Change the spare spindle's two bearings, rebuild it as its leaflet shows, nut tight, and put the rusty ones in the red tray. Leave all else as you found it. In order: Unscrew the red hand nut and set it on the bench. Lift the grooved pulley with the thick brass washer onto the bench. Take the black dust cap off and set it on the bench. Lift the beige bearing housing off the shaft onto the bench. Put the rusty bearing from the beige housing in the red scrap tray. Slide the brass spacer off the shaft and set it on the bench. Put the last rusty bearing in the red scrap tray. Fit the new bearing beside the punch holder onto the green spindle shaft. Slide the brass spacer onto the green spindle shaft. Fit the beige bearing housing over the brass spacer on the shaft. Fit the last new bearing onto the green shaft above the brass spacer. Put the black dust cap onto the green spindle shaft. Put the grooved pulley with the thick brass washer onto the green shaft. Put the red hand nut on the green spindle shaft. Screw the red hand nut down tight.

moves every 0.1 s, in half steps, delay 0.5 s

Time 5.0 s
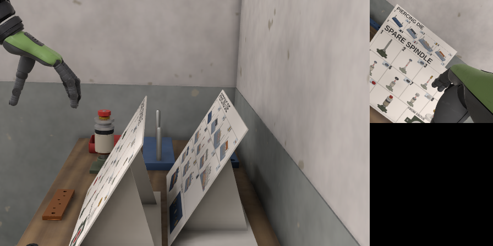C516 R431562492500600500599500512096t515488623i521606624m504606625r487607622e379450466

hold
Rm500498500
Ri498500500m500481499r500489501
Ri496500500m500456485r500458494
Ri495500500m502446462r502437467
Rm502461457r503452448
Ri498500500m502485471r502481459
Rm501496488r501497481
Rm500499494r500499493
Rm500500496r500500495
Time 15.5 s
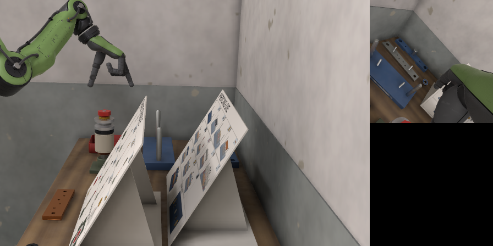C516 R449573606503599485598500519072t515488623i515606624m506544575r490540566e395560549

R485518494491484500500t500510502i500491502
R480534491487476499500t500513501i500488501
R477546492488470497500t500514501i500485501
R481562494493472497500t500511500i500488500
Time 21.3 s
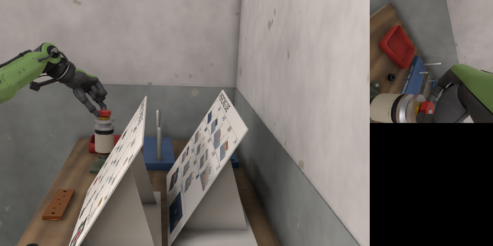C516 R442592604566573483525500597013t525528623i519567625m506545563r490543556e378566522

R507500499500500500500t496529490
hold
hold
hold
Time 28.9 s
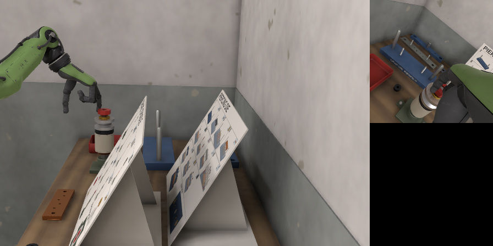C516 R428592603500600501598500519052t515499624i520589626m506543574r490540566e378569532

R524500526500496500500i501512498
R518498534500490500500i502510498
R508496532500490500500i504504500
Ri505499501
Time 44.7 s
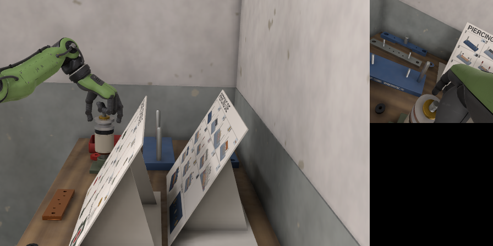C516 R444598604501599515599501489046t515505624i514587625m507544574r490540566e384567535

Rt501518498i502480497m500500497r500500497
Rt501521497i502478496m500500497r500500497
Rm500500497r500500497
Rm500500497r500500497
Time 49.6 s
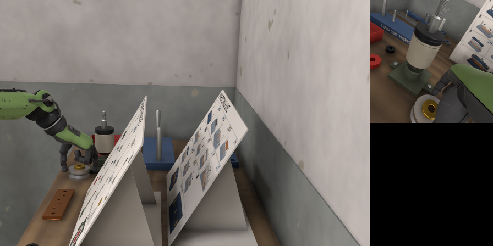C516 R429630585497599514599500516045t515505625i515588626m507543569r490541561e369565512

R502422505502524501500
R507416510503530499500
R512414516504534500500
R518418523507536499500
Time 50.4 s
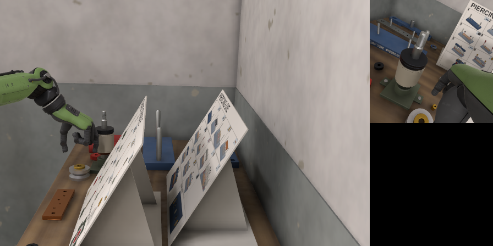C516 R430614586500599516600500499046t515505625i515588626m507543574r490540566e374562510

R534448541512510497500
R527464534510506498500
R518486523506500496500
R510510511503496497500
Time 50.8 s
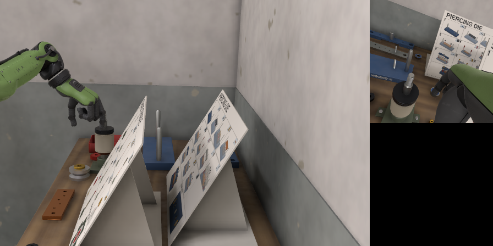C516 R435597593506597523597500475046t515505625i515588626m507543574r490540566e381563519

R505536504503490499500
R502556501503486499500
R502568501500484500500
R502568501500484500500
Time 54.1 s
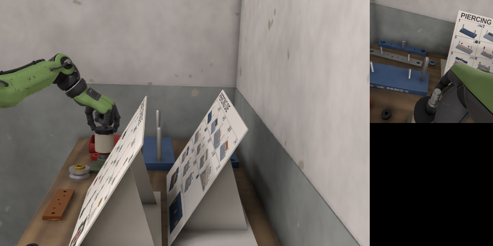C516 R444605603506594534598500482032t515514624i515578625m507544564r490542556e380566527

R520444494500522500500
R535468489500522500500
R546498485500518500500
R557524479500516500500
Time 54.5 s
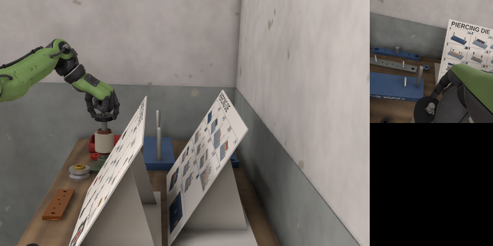C516 R444594603509594533596500473032t515514624i515577625m507544564r490542556e384565528

R568540475500518500500
R576550472500516500500
R580558472500512500500
R575566474
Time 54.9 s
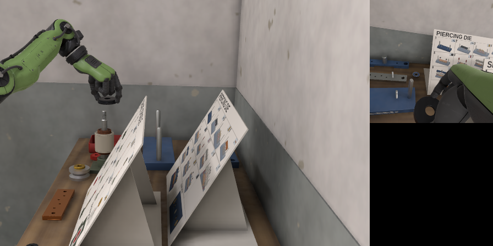C516 R448582602514594532591500459032t515514624i515577625m507544564r490542556e390563533

R563578476501498498500
R546590481501488498500
R530600487500480500500
R515602491500476500500
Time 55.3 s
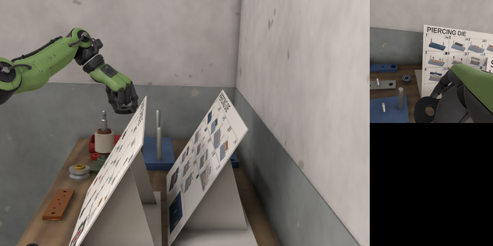C516 R461590598517594529586500448032t515514624i515577625m507544564r490542556e393561534

R506600496501476498500
R501588498501478498500
R498570499501482498500
R498550499501488498500
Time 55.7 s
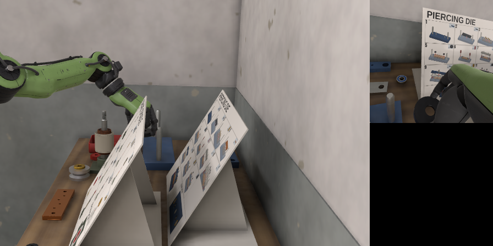C516 R475606593517594530586500449032t515514624i515577625m507544564r490542556e394560536

R498532499500492500500
R500516500
R500506500500498500500
hold
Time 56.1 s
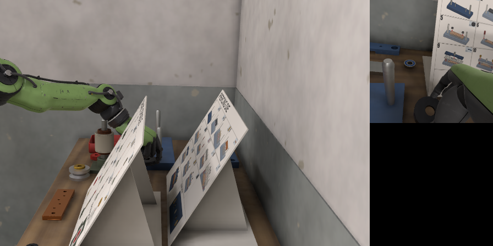C516 R477626592512594532593500463032t515514624i515577625m507544564r490542556e392563540

hold
hold
R498500499
hold
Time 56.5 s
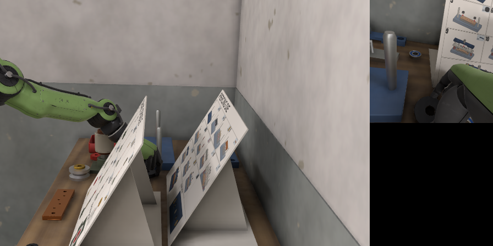C516 R477634592510594533595500469032t515514624i515577625m507544564r490542556e391564543

R499500497
hold
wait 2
R498502499t500508499i501492499
Rt499500500i500500501
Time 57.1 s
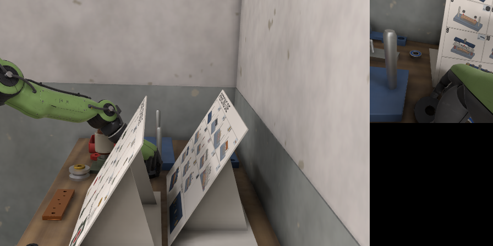C516 R477635592510594533595500469032t515514624i515577625m507544564r490542556e391564543

Rt500498500i500501500
Rt500497500i500502500
Rt501497500i500504500
Rt500493500i500509500m500499503r500499502
Rt500492500i500511500m500500506r500499505
Rt499496500i500511499m500499507r500499505
Rm500500506r500499506
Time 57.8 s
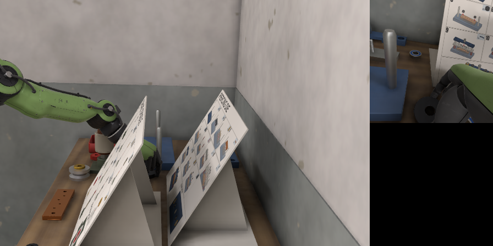C516 R476634592511594533595500469034t515512624i515579626m507544564r490542556e391564543

Rt499502500i500501500m499500505r500499506
R500500500t500508500i500491501m500500502r500500503
Rt501513500i501485501m500500497r500501498
Rt501515500i501485500m500500497r500500497
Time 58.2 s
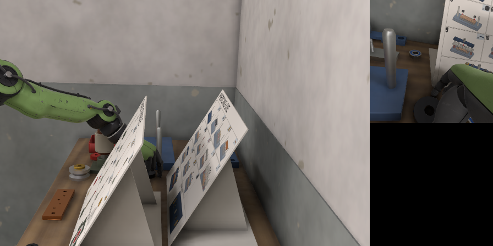C516 R476635592511594533595500469046t516505625i515588626m507544568r490541560e391564543

Rt500508500i501493500m500500497r500500497
Rt499506499i500495499m500500497r500500497
Rt499500500i500501500m500500497
R501494498m500500499
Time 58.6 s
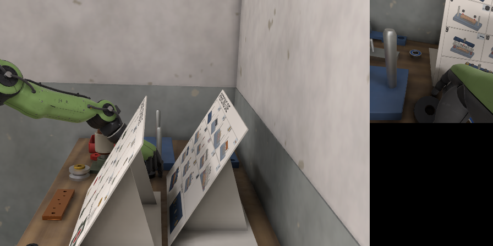C516 R476635592510594533595500469042t515507624i515586626m506543573r490541565e391564543

R501480498500504500500m500500502r500500502
R502456501500510500500m500500503r500500503
R502432501500514500500t500493500i500506500m500500503r500500503
R499412502500520500500t500492500i500508500m500500504r500499504
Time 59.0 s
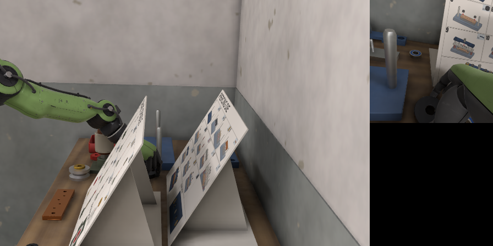C516 R476635592510594533595500469033t516514624i516579626m506543569r490541561e391564543

R497398503500526500500
R496390505500528500500
R493388506500528500500m500500501
R479394508500522500500
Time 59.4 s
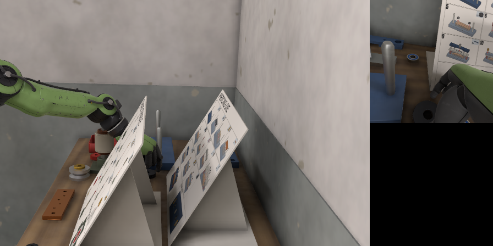C516 R477629592512594532594500465034t515513625i516581626m506543570r490541563e391563541

R458402516500514500500
R436422522499502502500
R417442529499488502500
R407464533499478502500
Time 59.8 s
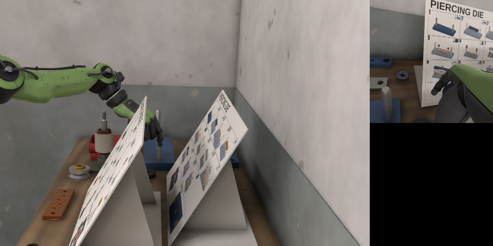C516 R476608592518594530586500449045t515506625i516588626m506543574r490540566e394561536

R406478535499470502500
R416490531499470502500
R432498525500474500500
R454514519502478501500
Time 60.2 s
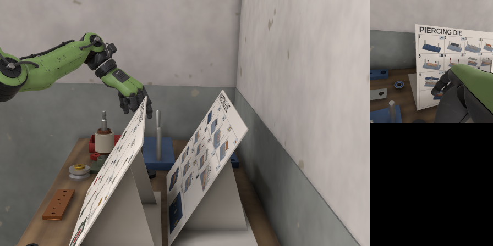C516 R467589595520594528582500443046t515505625i516589626m506543574r490540566e396559535

R475536513500480500500
R490560507500482500500
R497580503500480500500
R499584502500480500500
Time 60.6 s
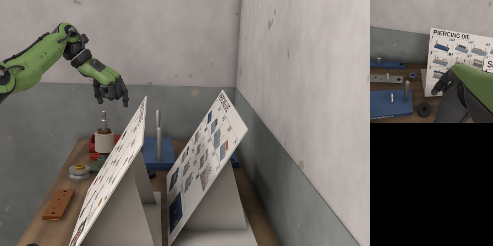C516 R449585601514594531591500460046t515505625i516589626m506543574r490540566e390562532

R500578500500482500500
R500560500500486500500
R500542500500492500500
R500524500502496501500
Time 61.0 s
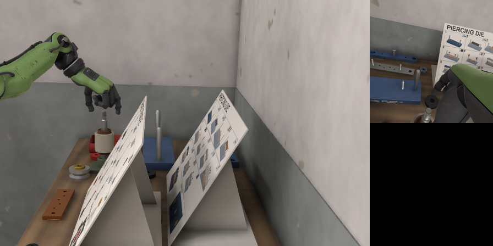C516 R444593603510594533596500473046t515505625i516589626m506543574r490540566e385565529

hold
hold
hold
hold
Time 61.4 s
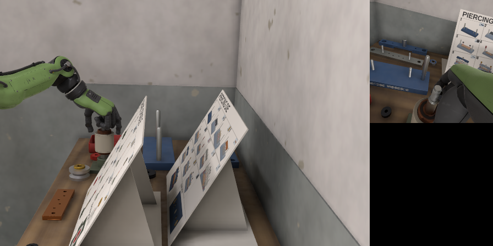C516 R444608603505594533599500484046t515505625i516589626m506543574r490540566e379567526

hold
R502498501
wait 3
Rt500507500i500494500
Rt500510500i500490500
Rt500510500i500490500
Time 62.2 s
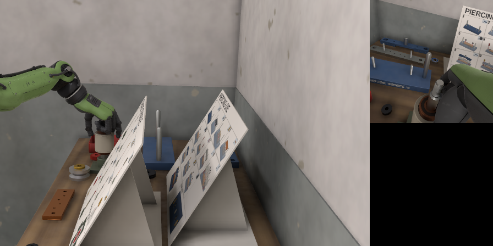C516 R444610603505594534599500485046t515505625i516589626m506543574r490540566e378567526

Rt500509500i500491500
Rt500503499i500497499
Rt501512498i501488498m500500497r500500497
Rt501522496i502479496
Ri502479496m500500497r500500497
Rt501526495i502475495m500500497r500500497
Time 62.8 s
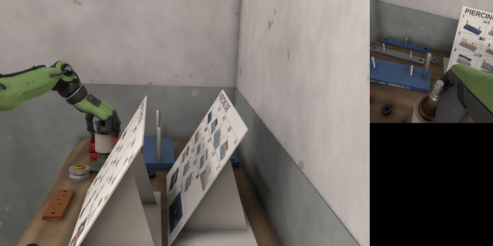C516 R444610603505594534599500485034t515513625i516580626m506543574r490540566e379567526

Rt502526495m500500497r500500497
Rm500500497r500500497
Rm500500497r500501497
hold
Rm500500497r500501498
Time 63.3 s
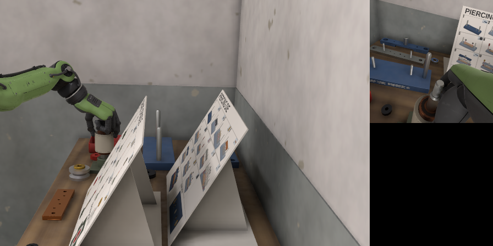C516 R444610603505594534599500485032t515514624i516578625m506543571r490540563e379567526

hold
hold
R498492499500500500500m500501498r500501499
R498478499500504500500
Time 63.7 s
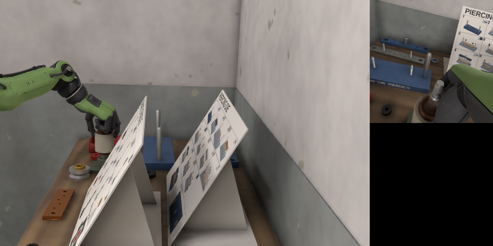C516 R444610603505594534599500485031t515514624i515578625m506543567r490541558e379567526

R499454502500510500500
R497428503500514500500
R497408503501518498500
R496392500501522498500
R496388500500524500500
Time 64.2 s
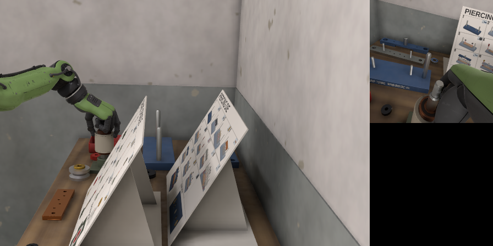C516 R444609603505594534599500485032t515514624i515578626m506544563r490542557e379567526

R495390502500522500500
R489404506499516502500
R474418510500504500500
R456444515500490500500
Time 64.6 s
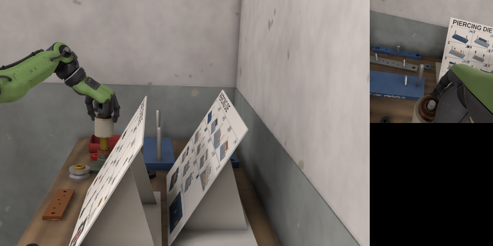C516 R444595603509594533597500474032t515514624i515578626m506544563r490542556e382565527

R439470519500478500500
R431498522499470502500
R431522522500464500500
R444546519500466500500
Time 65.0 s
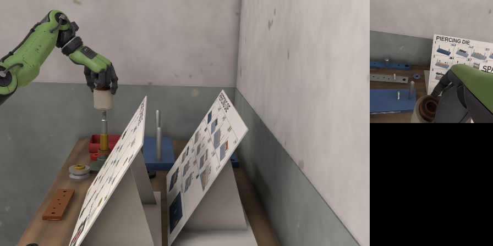C516 R443575604513594532592500461032t514514624i515578626m506544563r490542556e390563534

R464570512500470500500
R482590507500476500500
R491602505502478501500
R495606502502480501500
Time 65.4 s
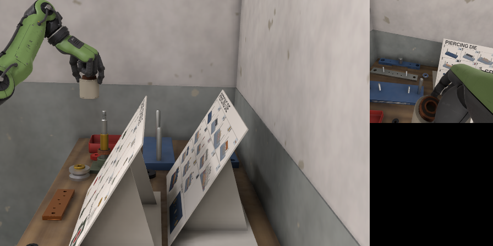C516 R431571607508594533597500476032t514514624i515578626m506544563r490542556e387565537

R497608501502482501500
R500606500500482500500
R500602500500484500500
R498588499500488500500
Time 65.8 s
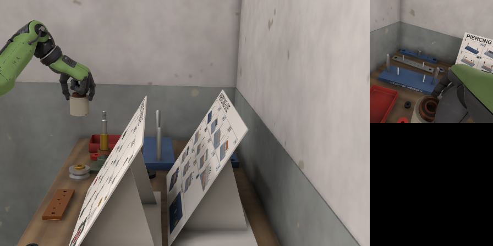C516 R425587610501594534600500497032t515514624i515578626m506544563r490542556e376569530

R498570499502492501500
R500548500503494499500
R500530500
R498514499500498500500
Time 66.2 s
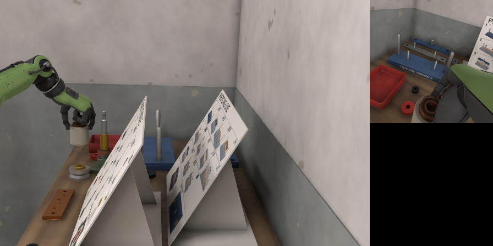C516 R425609610497594534600500510032t515514624i515578626m506544563r490542556e368571525

hold
R498498499
hold
hold
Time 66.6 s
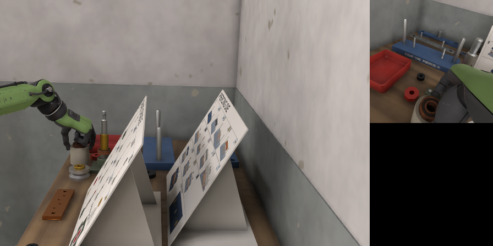C516 R425623610495594534599500516032t514514624i515578626m506544563r490542556e364572526

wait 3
R498498499
hold
hold
R497502501t502525495i503478496m500501500r500501499
Rt501515499i501490500m500500502r500501500
Rt501499502i501505502m500499505r500499503
R500500500t501483501i500519500m500499508r500499505
Rt500476499i500523498m500499509r500499505
Rt500479497m500500506r500499506
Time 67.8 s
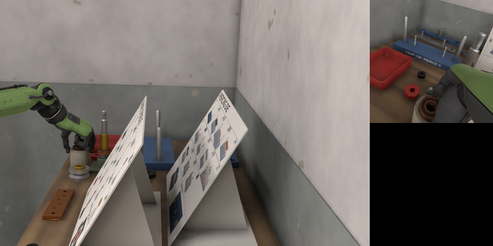C516 R424625610494594534599500516032t515514624i515578626m506544563r490542556e363573526

Rt500488497i500509497r500499505
Ri500504499r500499504
hold
hold
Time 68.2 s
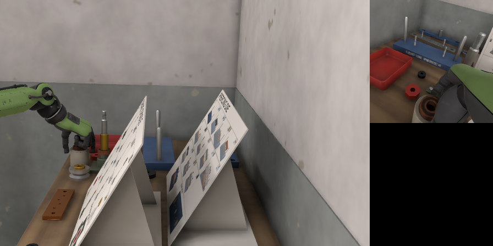C516 R424625610494594534599500516048t515504626i515592627m506544570r490542560e363573526

hold
hold
R500488500498498499500t500510502i500495502
R499478502492496499500t500516501i500489502
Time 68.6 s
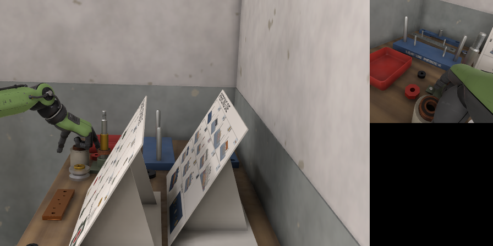C516 R424625610494594534599500516071t515488623i515606624m506544574r490540566e363573527

R499478502484490497500t500515498i500485501
R500486504478484495500t500511493i500488496
R500492504476478494500t501511485i500490489
R500494504476476494500t501510487i501489485
R498494504477476492500t500510499i501489496m500500499r500500499
R498494504479474493500t500501499i500500497m500500501r499500500
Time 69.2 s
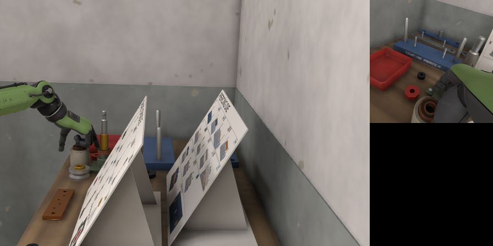C516 R424623610495595532598500517059t515497624i515600625m506544574r490540566e364573527

R498496504482476492500t498500496i500500495m500500501r499500500
R499498502485478494500t500498495r500500501
R499498502491486496500t500499497r501500500
Ri500500499
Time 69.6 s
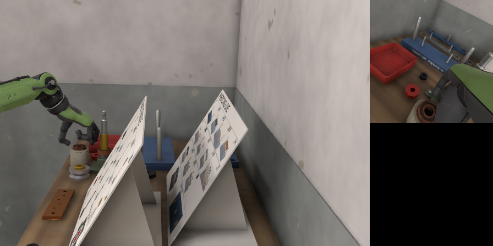C516 R425621610495599515595500531033t516514611i515581615m506544574r490540566e365573531

hold
R500500500
hold
hold
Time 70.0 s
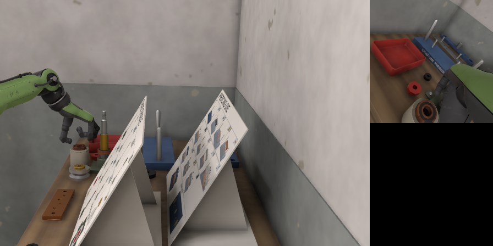C516 R425620610499600502588500547029t515516608i516578609m506544575r489540566e365574533

hold
R500502500
R500512500500498500500
R500522500
R498528499500496500500
R498526499
R500516500
hold
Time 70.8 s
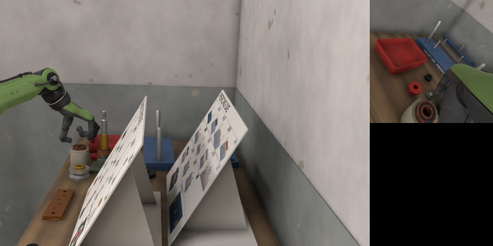C516 R425620610500600500587500549030t515516607i516578608m506544575r490540566e365574534

Rt501500500
hold
Rt501503499i500496500
Rt502511499i501488500
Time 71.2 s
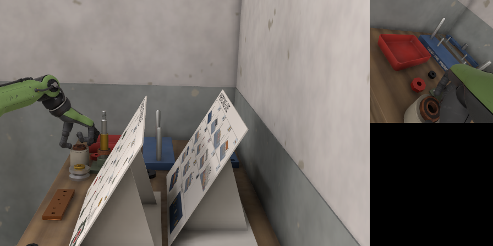C516 R424625610500600500586500551030t515516607i516578608m506544575r490540566e364574534

Rt502509500i501493500
Rt500499500i500499499m500500499r500500499
Rt500501499i500498498m500500497r500500497
hold
Rt500504499i500496499m500500497r500500497
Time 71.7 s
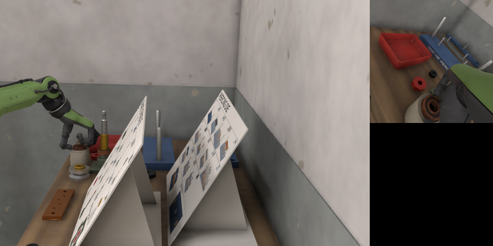C516 R424625610500600500586500551027t516518607i516576608m506544575r490540566e364574534

Rt501504499i501496499m500500497r500500497
Rt501505499i501496499m500500497r500500497
Rt501506499i501495499m500500497r500500497
Rt500506499m500500497r500501497
